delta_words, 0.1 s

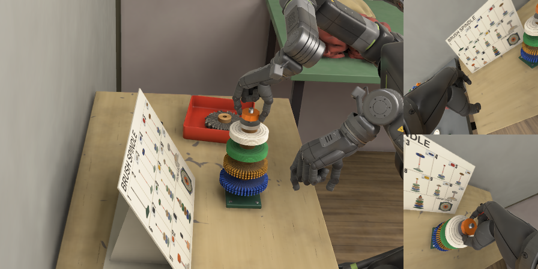R 164 784 1416, 0 100 0, -86 0 50, 27, tips 14 19 124, 15 76 125, 7 45 62, -10 43 56, -22 42 51. L 274 785 1129, 0 100 0, 100 0 5, 36, tips 15 -12 124, 15 -81 125, 6 -44 74, -10 -40 66, -22 -39 59. Base. Camera 1027, 3 51 86, 100 -6 0

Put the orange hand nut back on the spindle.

R right 0 open 8t500495500i500506500m500499506r500499502l500500503 L right 0 close 1t500500500i500501500m500500500r500500499l500499500 B500500500
